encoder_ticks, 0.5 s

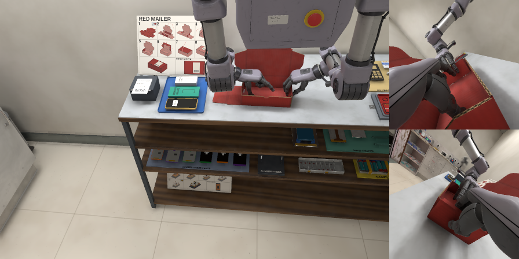R joints -11 1 94 57 -83 -95, 296 -101 41, 3 32 -95, 5 95 32, 8, tips 14 36 123, 22 60 124, 5 59 124, -12 44 57, -28 40 51. L joints -3 -5 80 62 -87 -102, 309 26 40, -3 -50 -87, 4 87 -50, 55, tips 15 0 123, 25 -97 126, 5 -43 75, -11 -40 66, -27 -38 60. Torso joints 673. Base. Camera -861 133 987, 69 14 -71, 10 -99 -9
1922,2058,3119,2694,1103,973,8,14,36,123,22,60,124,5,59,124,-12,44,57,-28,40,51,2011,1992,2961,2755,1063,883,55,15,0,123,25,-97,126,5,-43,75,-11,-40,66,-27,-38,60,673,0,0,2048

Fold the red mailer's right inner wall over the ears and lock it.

1927,2095,3097,2785,1113,960,0,20,71,105,21,42,116,5,44,115,-12,43,56,-28,40,52,2019,1997,2930,2773,1068,859,71,11,15,120,25,-97,126,5,-43,74,-11,-40,66,-27,-38,60,672,0,0,2048
